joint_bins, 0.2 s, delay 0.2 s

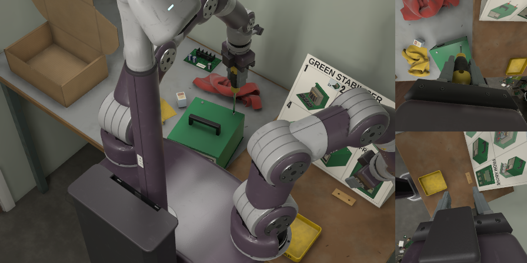R joints 27 5 65 79 51 40 -152, 428 -250 1099, 27 42 -87, 96 -19 21, 54. L joints 2 36 28 76 0 40 164, 519 209 1091, 1 0 -100, -24 -97 -1, 33. Torso joints 907. Base. Camera -528 -502 2313, 50 41 -76, 63 -77 0

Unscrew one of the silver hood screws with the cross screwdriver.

128 128 128 128 128 128 128 147 128 127 128 129 130 128 45 0 128 128 128 128
